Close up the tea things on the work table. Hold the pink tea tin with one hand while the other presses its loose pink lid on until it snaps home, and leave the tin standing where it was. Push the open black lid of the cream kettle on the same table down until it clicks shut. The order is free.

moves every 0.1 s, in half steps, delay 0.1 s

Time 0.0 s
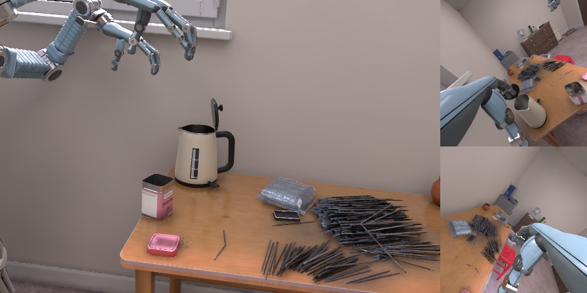C519 R468522472500600500600500491108t516523626i525655627m507655627r489656622l472656603e404504409 L432548570500600500400500510108t516477626i525345627m506345627r489344622l472344603e349557597

hold
L514502501
L535506507500498502500
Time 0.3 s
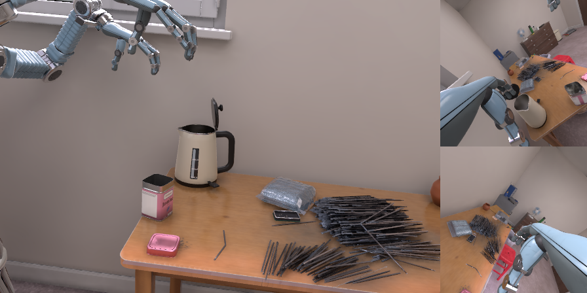C519 R468522472500600500600500491108t516523626i525655627m507655627r489656622l472656603e404504409 L433548570500600500400500510108t516477626i525345627m506345627r489344622l472344603e349557597

L561510511497496503500
L581514516497496503500
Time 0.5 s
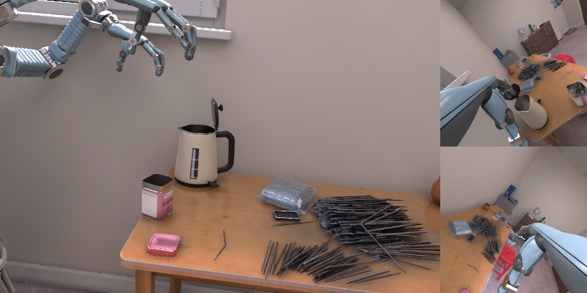C519 R468522473500600500600500491108t516523626i525655627m507655627r489656622l472656603e404504409 L438549571498600499400499509108t516477626i525345627m506345627r489344622l472344603e350555597

L592516521497496503500
L593516525498496501500
